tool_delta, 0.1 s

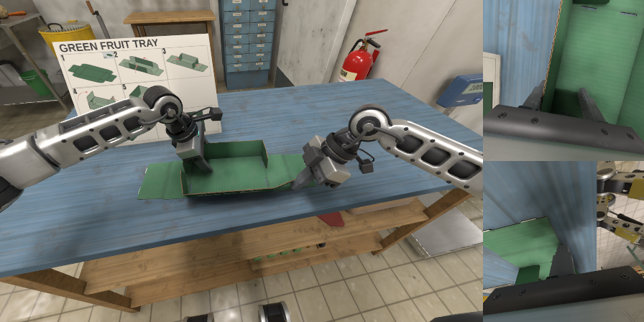R 140 388 285, -46 89 -4, 9 0 -100, 0. L -96 391 379, 30 94 18, 8 16 -98, 60. Base. Head -7 47. Camera 412, 0 73 69, 100 0 0

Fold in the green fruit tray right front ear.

R472459511499499500500 L497501508501500500501 B500500500
